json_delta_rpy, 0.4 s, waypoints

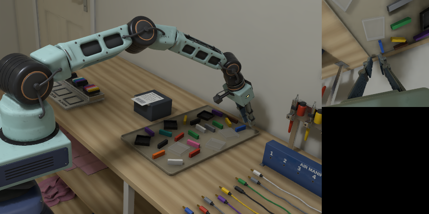R 843 -47 830, 49 -4 -87, 8 100 0, 22. Base. Camera -236 -904 1533, 54 71 -45, 81 -58 6

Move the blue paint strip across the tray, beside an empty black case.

{"arm": {"position": {"x": -3.6, "y": 30.1, "z": -0.9}, "rotation": {"roll": 0.0, "pitch": 1.8, "yaw": 3.8}}}
